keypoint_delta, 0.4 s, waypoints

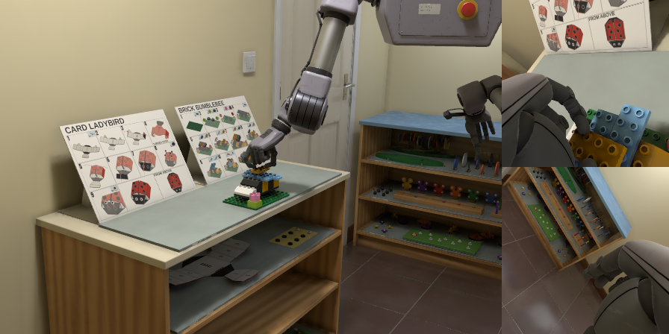R 761 389 1813, 32 95 0, 33 -11 94, 96, tips 15 -12 123, 26 105 124, 5 106 125, -16 106 122, -40 102 103. L 37 456 1714, 0 100 1, 94 -1 34, 15, tips 15 -26 108, 23 -66 110, 5 -45 63, -12 -42 56, -28 -40 51. Base. Camera 1361, 0 25 97, 100 -1 0

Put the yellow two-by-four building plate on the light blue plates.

R500500500t500500500 L501503500484500495512500505t502489496i499511495m500500500r500500501l500500500
